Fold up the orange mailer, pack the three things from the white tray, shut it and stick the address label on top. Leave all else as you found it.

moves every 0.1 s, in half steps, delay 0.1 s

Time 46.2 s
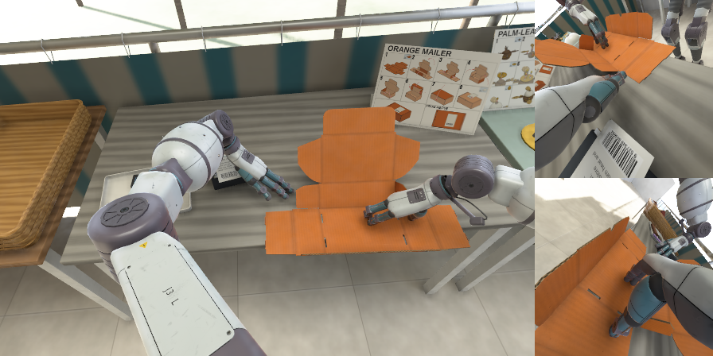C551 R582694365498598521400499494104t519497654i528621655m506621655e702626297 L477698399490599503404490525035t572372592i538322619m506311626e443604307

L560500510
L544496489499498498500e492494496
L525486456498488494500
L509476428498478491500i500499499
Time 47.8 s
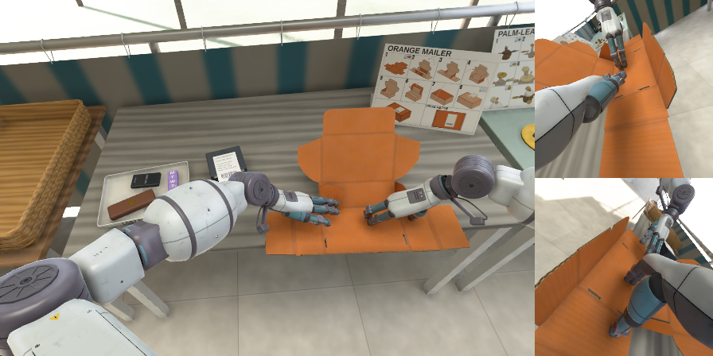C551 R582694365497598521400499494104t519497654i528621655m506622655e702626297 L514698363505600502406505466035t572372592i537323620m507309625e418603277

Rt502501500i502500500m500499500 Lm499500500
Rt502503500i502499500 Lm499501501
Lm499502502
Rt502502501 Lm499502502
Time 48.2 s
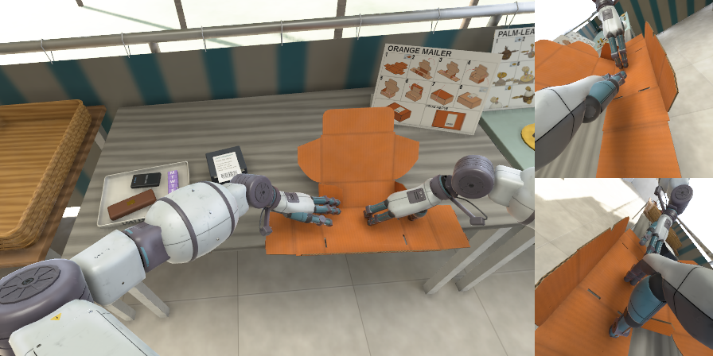C551 R582694365498598521400499494104t519497654i528621655m506621655e702626297 L514698363505600502406506466036t572372592i537323620m507309624e418603277

Rt502501501i502499501
Rt502500500i502500500 Lm499502502
Rt502499500m500501500
Rt502501500i502500500m500500499 L497504502m499502503
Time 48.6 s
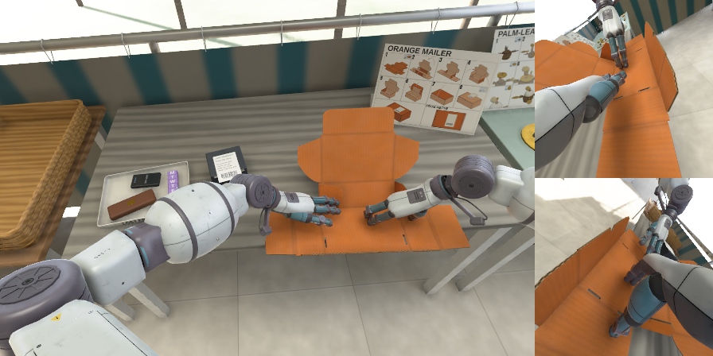C551 R582694365498598521400499494104t519497654i527621655m506621655e702626297 L514698363505600502406506466035t572372592i537323620m506311625e418603276

Rt502500500 Lm499500502
Rt502499500 Lm499501502
Ri502501500m500501501 Lm499500501
Rt502498500 Lm499500499
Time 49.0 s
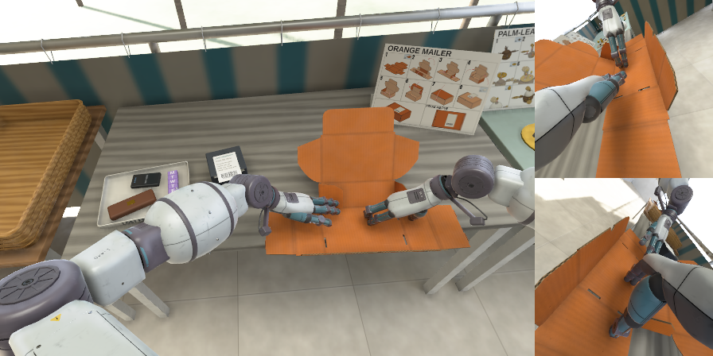C551 R582694365497598521400499494104t519497654i527621655m506622654e702626297 L514698363505600502406506466035t572372592i537323620m506311627e418603276

L497500502
L475488504500512503500m500499499
Rt502500500i502500500m500499500 L449474508499528506500m499500500e496482501
Rt502501500 L433472520498536504500m500501501e500484510
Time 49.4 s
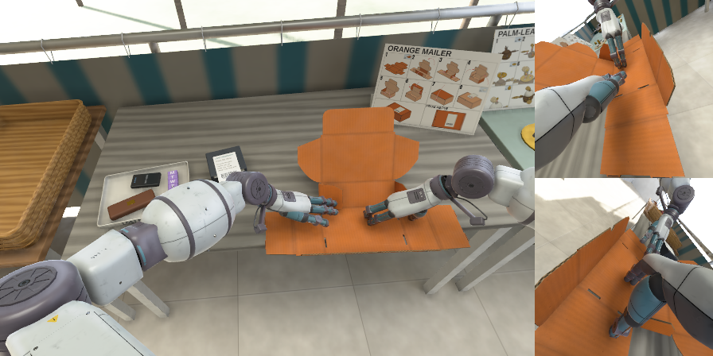C551 R582694365497598521400499494105t519497654i527621655m506622655e701626297 L508696363503600502403504476035t572372592i537323620m506310626e417601276

Ri502499500 L430476533498536504500m500500499e507490520
Ri502500500 L428484544498534507500m500500499e517498532
Rt502500500 L428486551499532508500e522496539
Rt502499500i503501500 L432496513498516507500m501500500e500490507
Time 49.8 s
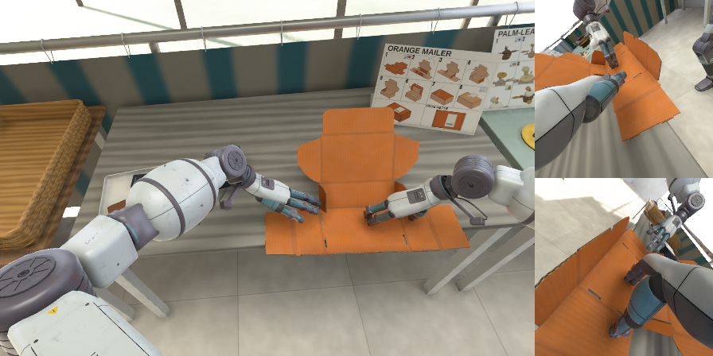C551 R582694365498598521400499494105t519496654i527621655m506621655e702626297 L492691372500600501400500502035t572372592i537323620m506311626e419600281

Rm500501499 L436502465498496507500
L442504429499484508500
Rt502498500m500501500 L451502414499480506500
L463504408500478503500
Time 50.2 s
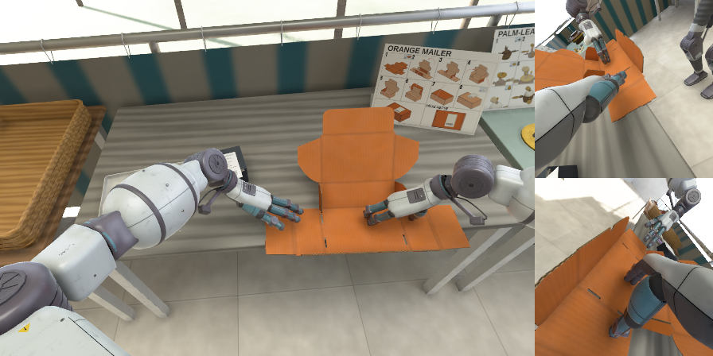C551 R582694365497598521400499494105t519496654i528621655m506622654e702626297 L480692359495600500400495493035t572372592i537323620m507311626e411595267

L475506404498476501500e456464405
Ri502502500 L490506400500474500500e463460410
L500504397500474500500
L510508397499474498500
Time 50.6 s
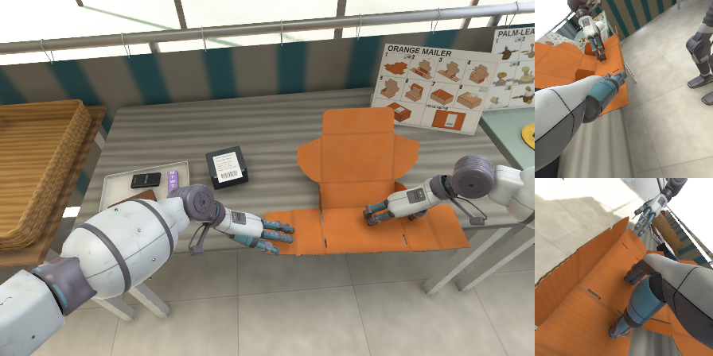C551 R582694365497598521400499494105t519496654i528621655m506623655e702626297 L476692337494600499404494474035t572372592i537323620m507311626e402587247

L518508401498474501500
Ri502501500 L532512406498472504500
L546514415496470505500
Rt502499500 L555510444495478504500
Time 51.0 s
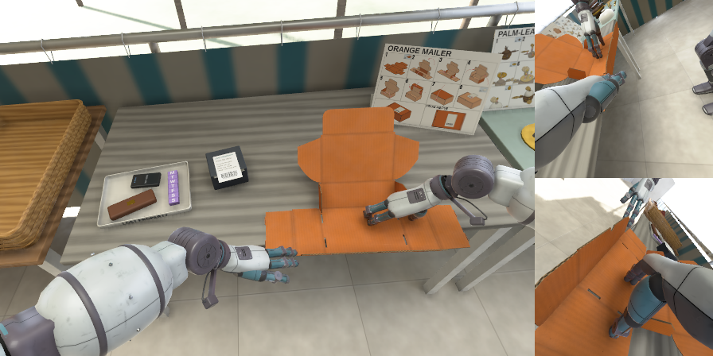C551 R582694365497598521400499494105t519496654i528621655m506623655e702626297 L483695316492600496412491454035t572372592i537323620m507311626e399582233

L553502480498490501500
L528498527499506498500
L502492563501520494500e509510548
L491490584502528493500m499501501e511514554
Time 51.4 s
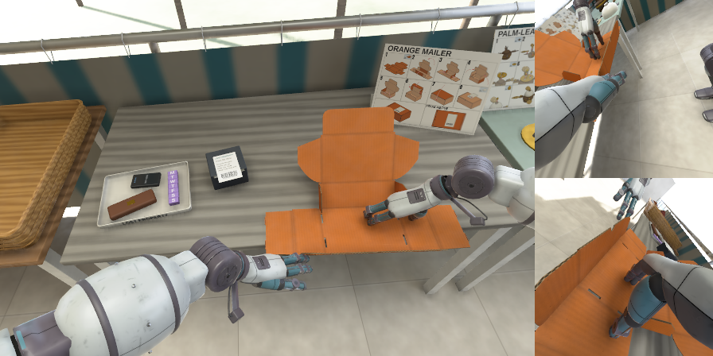C551 R582694365498598521400499494106t519496654i527621655m506623655e702626297 L489694319492600496410492456035t572372592i537323620m507311626e400585239

L494492585502534493500e516522561
Rt502500500m500499500 L506498581501536492500m498500501e520528570
L517500580501534492500
L528506574501534492500m499498498
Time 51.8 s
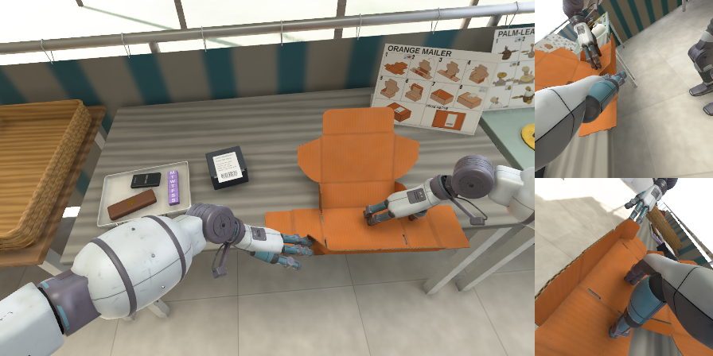C551 R582694365497598521400499494105t519496654i527621655m506622655e702626297 L491693336498600499402498481034t572372592i537323620m507313628e405591253

Rt502499500 L534510569501534494500m499497496
L541514562499534496500
L546516555499536496500m499497497
Rm500501500 L553516550500534497500
